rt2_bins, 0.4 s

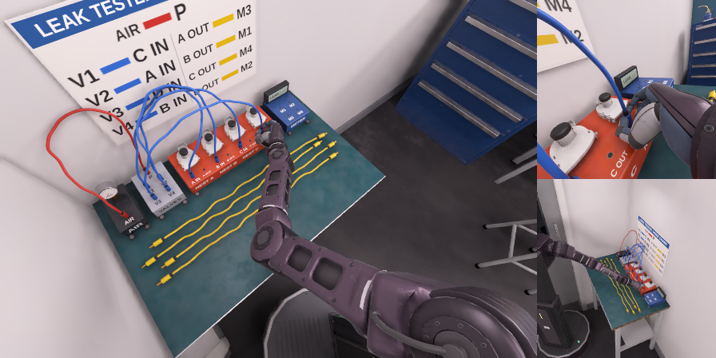R 230 -729 862, 59 -59 -55, -66 -75 10, 0, tips 16 30 89, 16 49 91, 6 36 55, -8 34 50, -17 31 47. Base. Camera 270 -212 1525, -7 -44 -89, -100 8 4

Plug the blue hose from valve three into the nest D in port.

0 128 128 124 124 133 129 255 128 128 128 128 128 128 128 128 128 128 128 128 128 128 128 128 128 128
